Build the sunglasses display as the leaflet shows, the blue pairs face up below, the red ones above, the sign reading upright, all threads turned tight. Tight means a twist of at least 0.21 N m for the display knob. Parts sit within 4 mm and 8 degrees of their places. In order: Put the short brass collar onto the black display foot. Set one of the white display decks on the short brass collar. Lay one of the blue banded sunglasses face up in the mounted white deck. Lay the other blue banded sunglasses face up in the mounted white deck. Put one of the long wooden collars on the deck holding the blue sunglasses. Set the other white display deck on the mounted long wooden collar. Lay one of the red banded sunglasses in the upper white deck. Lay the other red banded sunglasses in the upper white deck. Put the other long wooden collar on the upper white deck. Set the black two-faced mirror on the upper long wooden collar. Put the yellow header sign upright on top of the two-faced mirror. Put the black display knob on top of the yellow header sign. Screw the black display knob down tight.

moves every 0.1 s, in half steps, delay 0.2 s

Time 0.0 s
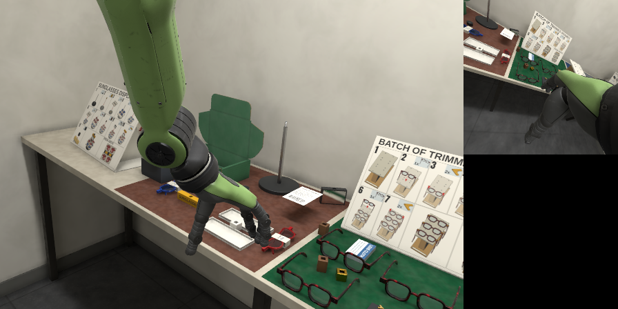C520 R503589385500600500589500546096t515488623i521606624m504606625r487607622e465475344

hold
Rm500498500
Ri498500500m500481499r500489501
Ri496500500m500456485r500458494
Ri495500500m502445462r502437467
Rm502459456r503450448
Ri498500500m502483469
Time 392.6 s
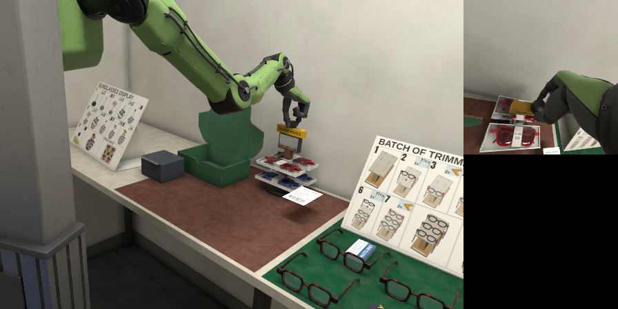C520 R559584564500600501590499544013t514526625i516565625m506544570r490541562e502548488

Rt501495499i499506500
Rt498496500i501504500
Rt491499500i508501500
Rt484504500i514496500
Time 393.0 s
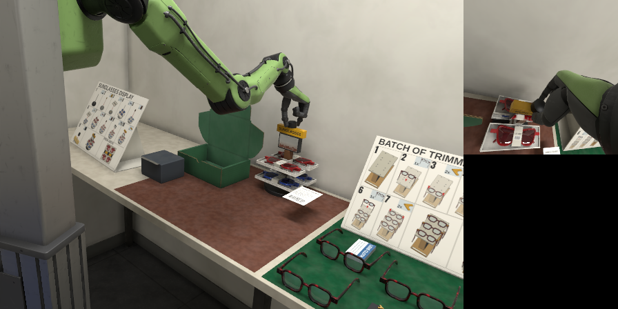C520 R559583564500600501590499544019t516522624i515570625m507544570r490541562e502548488

Rt483509500i517492500
Rt489510500i510491500
Rt500511500i502489499
Rt509514500i494486497
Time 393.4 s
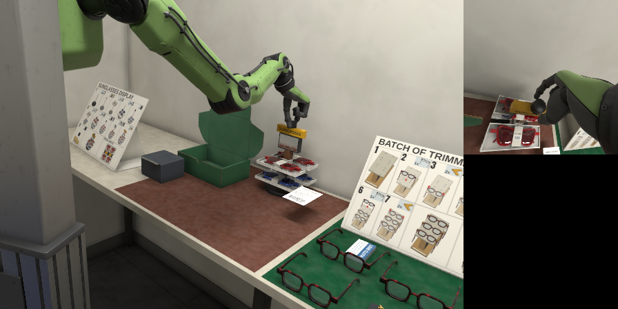C520 R559583564500600501590499544013t498526624i531566625m506544570r490541562e502548488

Rt512514499i491485496
Rt513508500i492489496
Rt513508499i492490496
Rt514509498
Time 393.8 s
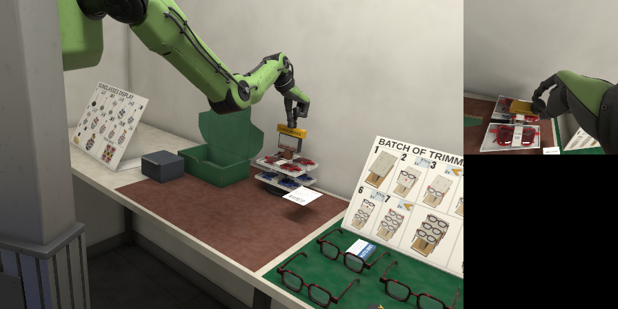C520 R559583564500600501590499544003t500533625i530559626m506544570r490541562e502548488

Rt514510498i493489495
Rt514511497i493489495
Rt514512496i492489495
Rt514514496i493488495
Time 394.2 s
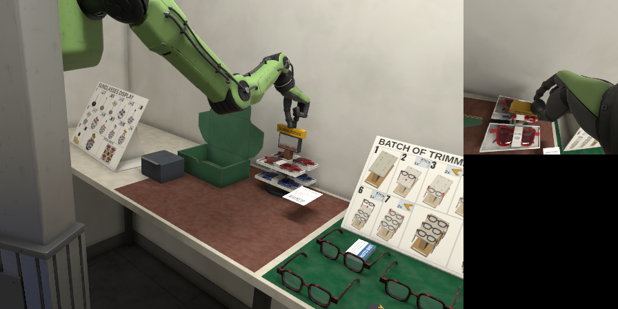C520 R559583564500600501590499544008t504529625i527562626m506544570r490541562e502548488

Rt513515495i494486495
hold
Rt505499500i497502500
Rt503496500i499505500
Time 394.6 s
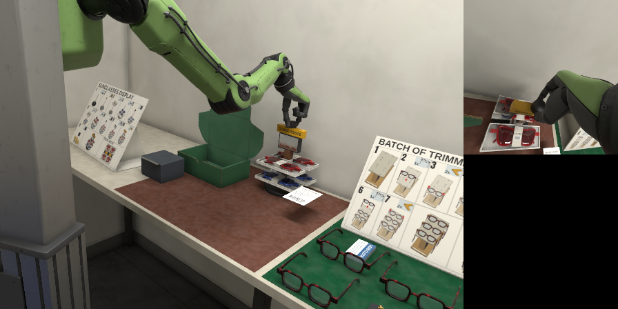C520 R559583564500600501590499544014t512526625i517566625m506544570r490541562e502548488

Rt501496500i499505500
R500500500t495497500i505503500
Rt486502500i512499500
Rt482507500i517494500
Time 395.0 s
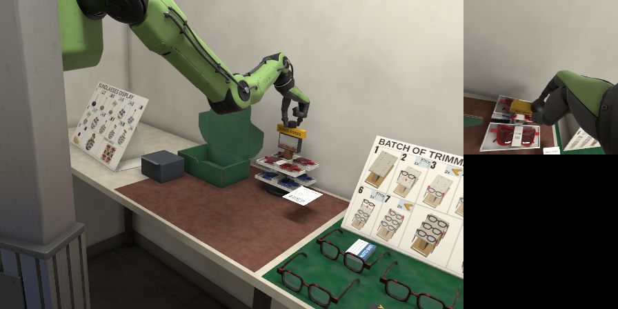C520 R559583564500600501590499544020t515522625i516571625m507544570r490541562e502548488

Rt485509499i514492500
Rt495510499i505490499
Rt506513500i496487498
Rt512515499i491485496
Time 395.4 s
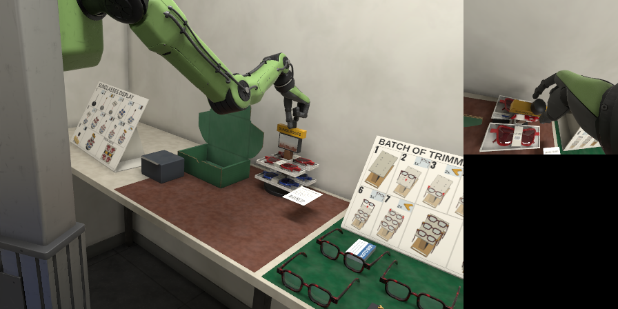C520 R559584564500600501590499544010t496528625i533564626m506544570r490541562e502548488

Rt514509500
Ri493489496
Rt514508499i493489496
Rt514509498i492489495
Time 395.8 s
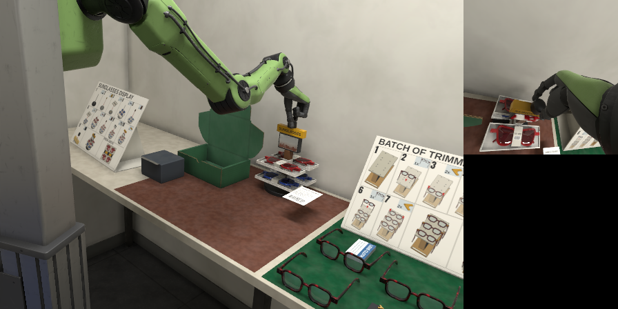C520 R559583564500600501590499544004t500533625i530560625m506544570r490541562e502548488

Rt515510497i492489495
Rt515512497i491489495
Rt516513496i492488495
Rt516514496i494487495
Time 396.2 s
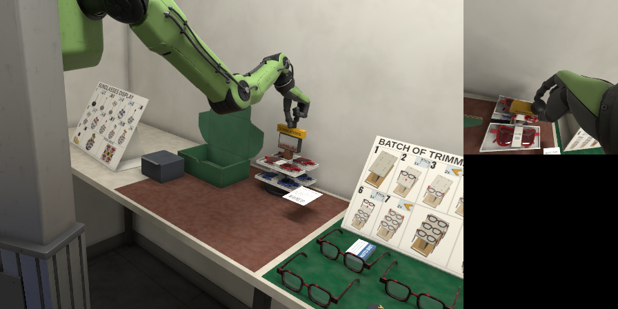C520 R559584564500600501590499545009t503529624i525562625m506544570r490541562e502548488

Ri497486495
Rt508499500i497502500
Rt506497500i497505500
Rt504495500i498506500
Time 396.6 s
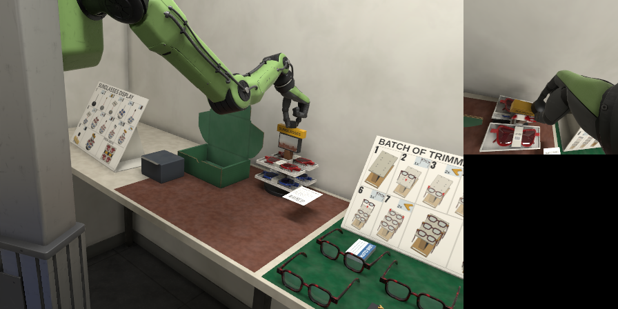C520 R559584564500600501589499545013t511526625i517565625m506544570r490541562e502548488

Rt498497500i502504500
Rt490500500i510500500
Rt483505500i515495500
Rt483509500i516491500
